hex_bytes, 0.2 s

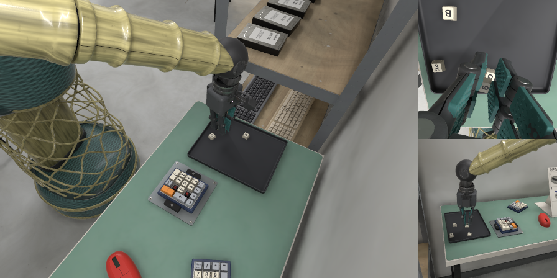R 54 581 469, 0 100 0, -71 0 -70, 14. Camera 658, 3 81 58, 100 -3 0

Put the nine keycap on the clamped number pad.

87B97077C805811474FFF
